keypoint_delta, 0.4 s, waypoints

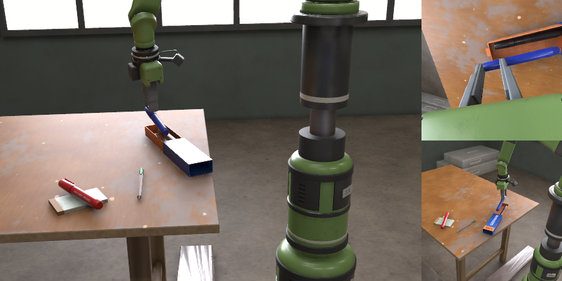R -164 381 1294, 0 98 20, 41 18 -89, 31. Camera 457, -1 34 94, 100 2 0

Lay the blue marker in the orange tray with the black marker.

R504555491521514456517494462
